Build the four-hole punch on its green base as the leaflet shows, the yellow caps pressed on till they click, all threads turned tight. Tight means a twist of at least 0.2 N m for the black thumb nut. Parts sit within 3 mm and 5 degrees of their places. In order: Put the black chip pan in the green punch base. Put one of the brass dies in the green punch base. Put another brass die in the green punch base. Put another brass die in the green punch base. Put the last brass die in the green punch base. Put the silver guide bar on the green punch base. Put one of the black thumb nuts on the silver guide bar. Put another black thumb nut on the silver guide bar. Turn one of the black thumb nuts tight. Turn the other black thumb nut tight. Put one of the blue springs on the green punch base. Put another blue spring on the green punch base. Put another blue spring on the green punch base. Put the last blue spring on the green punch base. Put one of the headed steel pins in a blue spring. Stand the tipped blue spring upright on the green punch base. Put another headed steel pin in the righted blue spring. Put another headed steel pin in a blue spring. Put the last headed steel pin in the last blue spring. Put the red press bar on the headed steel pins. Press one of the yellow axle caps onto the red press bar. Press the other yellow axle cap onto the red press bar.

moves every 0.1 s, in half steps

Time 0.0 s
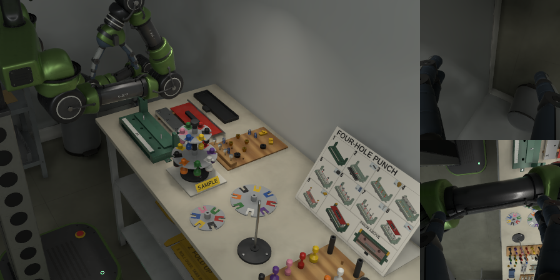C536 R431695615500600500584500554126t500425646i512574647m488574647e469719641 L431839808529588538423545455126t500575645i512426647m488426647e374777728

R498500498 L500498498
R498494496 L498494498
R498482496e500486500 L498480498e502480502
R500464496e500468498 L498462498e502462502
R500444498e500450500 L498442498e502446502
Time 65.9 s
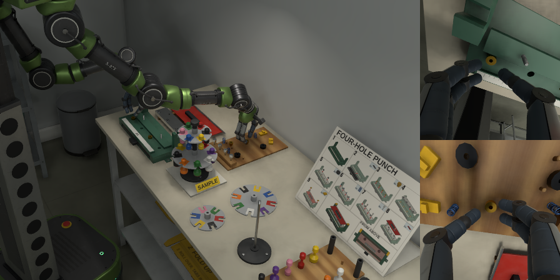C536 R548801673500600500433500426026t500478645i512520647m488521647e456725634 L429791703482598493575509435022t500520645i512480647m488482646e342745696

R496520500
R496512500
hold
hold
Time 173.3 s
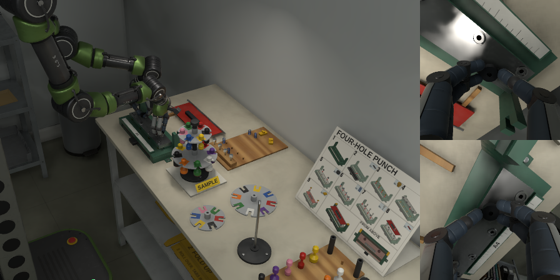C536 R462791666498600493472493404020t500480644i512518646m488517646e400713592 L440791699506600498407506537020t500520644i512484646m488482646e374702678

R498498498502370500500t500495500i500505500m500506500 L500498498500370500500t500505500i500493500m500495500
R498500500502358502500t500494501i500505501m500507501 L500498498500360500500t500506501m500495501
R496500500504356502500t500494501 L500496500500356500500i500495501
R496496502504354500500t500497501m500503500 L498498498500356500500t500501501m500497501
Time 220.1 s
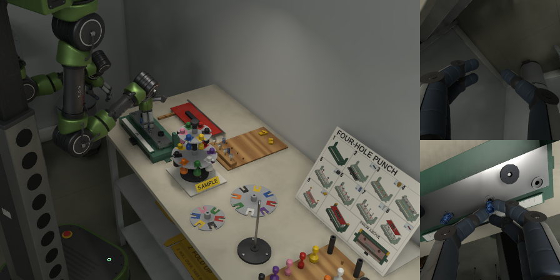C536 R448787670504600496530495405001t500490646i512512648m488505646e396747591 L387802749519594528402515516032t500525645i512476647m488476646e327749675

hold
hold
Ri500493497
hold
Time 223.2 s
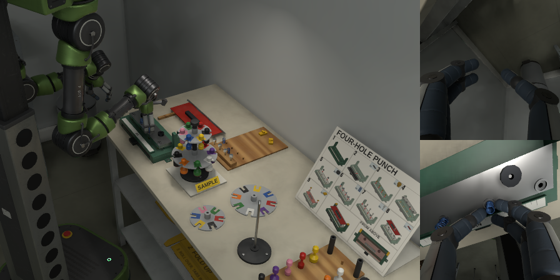C536 R448790670504600496530495405011t500485646i512516647m488510646e396747591 L387802749519594528402515516032t500525645i512476647m488476646e327749675

hold
Rm500505500
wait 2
Rm500501500
R500496498
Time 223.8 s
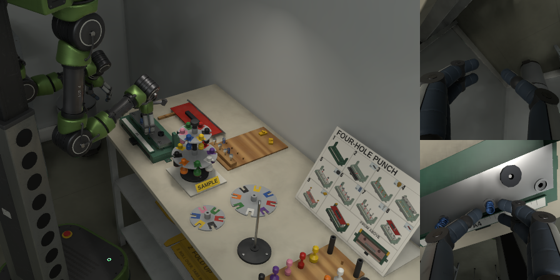C536 R448790670504600496530495405022t500480646i512519647m488519646e396747591 L387802749519594528402515516032t500525645i512476647m488476646e327749675

R500492498
R500484498
R498478500
R498470500
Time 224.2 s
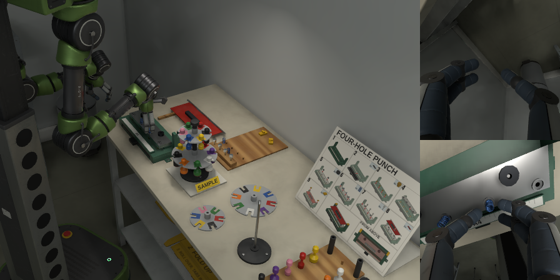C536 R448788670504600496529495405022t500480646i512519647m488519646e396747591 L387802749519594528402515516032t500525645i512476647m488476646e327749675

R498464500
R518462498497488490500
R552464500494466474500
R593472502490444457500
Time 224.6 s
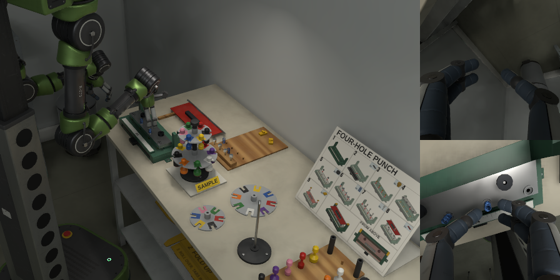C536 R453782670511599495537491408022t500480646i512519647m488519646e397748593 L387802749519594529402515516032t500525645i512476647m488476646e327749675

R625480503485426445500
R639488506481416439500
R643492510477410440500
R640494514475406444500
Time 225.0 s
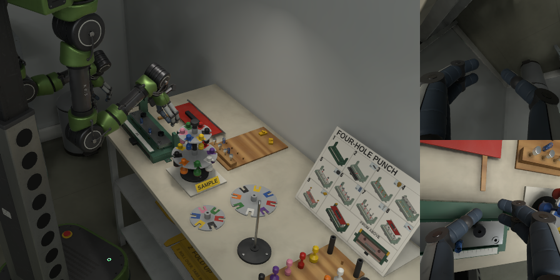C536 R475780671543590498567467433022t500480646i512519647m488519646e404749601 L387802749519594528402515516032t500525645i512476647m488476646e327749675

R634496517473404448500
R624500519470402452500
R614502522468400457500
R605504525467398463500
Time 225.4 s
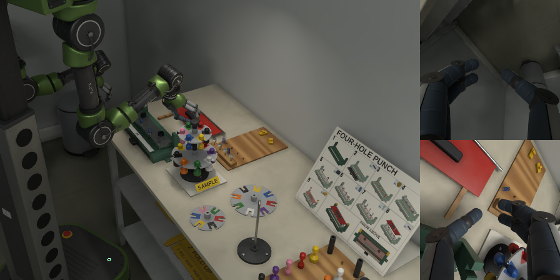C536 R495780675562578513578441480022t500480646i512519647m488519646e411750608 L387802749519594528402515516032t500525645i512476647m488476646e327749675

R592506524465398469500
R582510523464398475500
R570514520462398479500
R561516515460396483500
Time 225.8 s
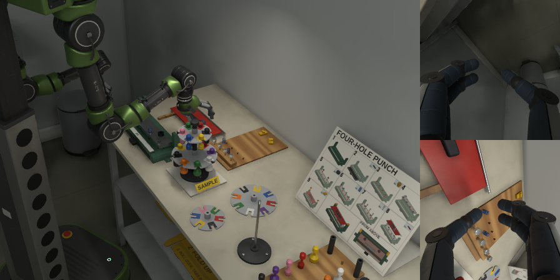C536 R508782679560574532566432533022t500480646i512519647m488519646e419749614 L387802749519594528402515516032t500525645i512476647m488476646e327749675

R553516509459396487500
R544518500455396492500
R540518493453396496500
R534520481452396500500
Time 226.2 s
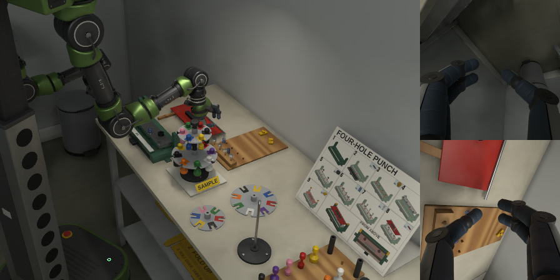C536 R515785679541580543531443576022t500480646i512519647m488519646e427747619 L387802749519594529402515516032t500525645i512476647m488476646e327749675

R534518471450398502500
R535516459446400507500
R538514449444402507500
R543512436441404509500
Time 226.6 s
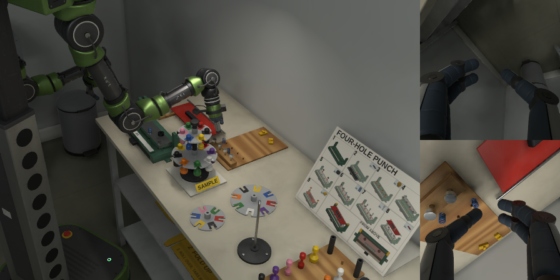C536 R521788673517592535486468594022t500480646i512519647m488519646e436744624 L387802749519594529402515516032t500525645i512476647m488476646e327749675

R550512423437406511500
R555510419439416511500
R555510421445428511500
R543508438458448508500
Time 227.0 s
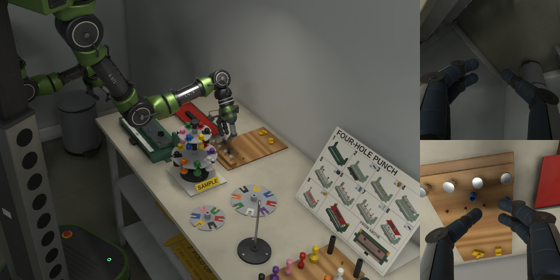C536 R529791661501600508446494584022t500480646i512519647m488519646e444741627 L387802749519594529402515516032t500525645i512476647m488476646e327749675

R527504462474470502500
hold
hold
hold
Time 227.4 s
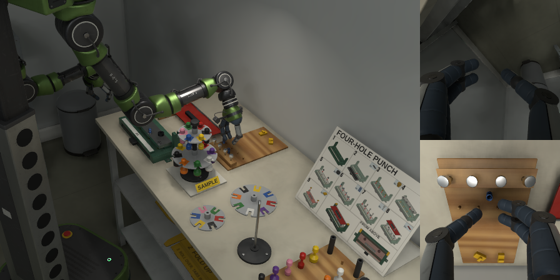C536 R532791657500600500439500579022t500480646i512519647m488519646e446740628 L387802749519594529402515516032t500525645i512476647m488476646e327749675

R496498498500500500500
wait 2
R498514498t500503499i500498500m500499500
R498532498t500505498i500497499m500497499
R496546496t500502500i500499500m500499500
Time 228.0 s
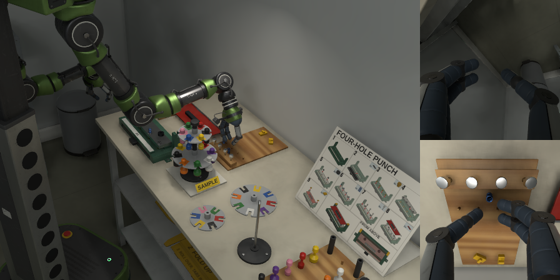C536 R531793657500600500439500579019t500482645i512518646m488518646e446740628 L387802749519594529402515516032t500525645i512476647m488476646e327749675

R496550496t500499500i500499500
R496544498t500498501
R498536498
R498522500
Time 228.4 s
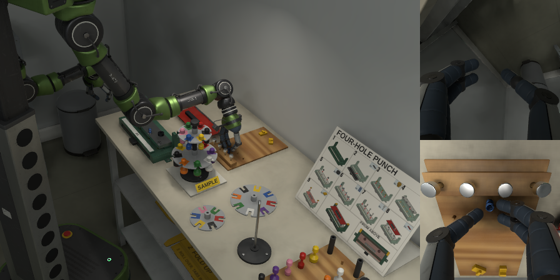C536 R531801657500600500439500579019t500482645i512517646m488518646e446740628 L387802749519594529402515516032t500525645i512476647m488476646e327749675

R498512500
hold
hold
hold
R498498498t500504500i500496500m500497500 Lt500505500i500496500m500496500
